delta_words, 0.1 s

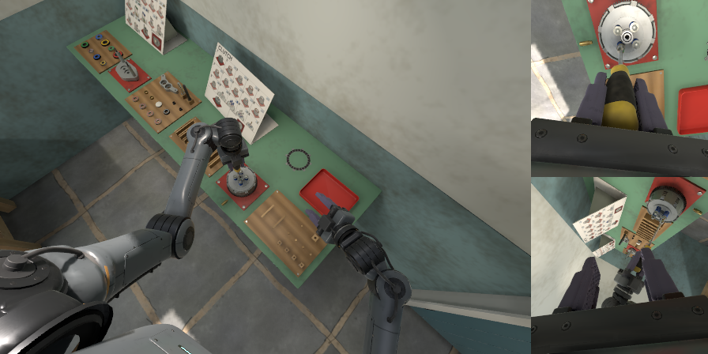R 153 704 208, -38 54 75, -44 61 -66, 52. L -109 803 391, -1 100 -1, 92 1 40, 32. Base. Head 31 67. Camera 1838, 0 92 39, 100 0 0

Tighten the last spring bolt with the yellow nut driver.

R right 0 tipaway 0 L near 1 cw 18 close 32 B500500500 E499500
